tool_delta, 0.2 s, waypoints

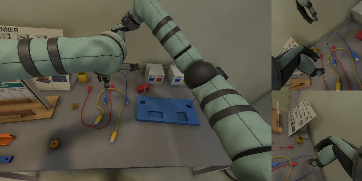R -68 244 477, -16 97 -16, -72 0 70, 34, tips 12 16 104, 18 62 106, 3 63 105. L -97 304 311, -6 100 -2, 46 1 -89, 34, tips 13 -16 104, 18 -63 105, 3 -62 105. Base. Camera 1247, 6 73 68, 100 -8 0

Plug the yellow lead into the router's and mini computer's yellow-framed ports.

R501503501500500500501t500500500i500500499 L498498501500500500501t500500500i500500500m500500500 B488488513
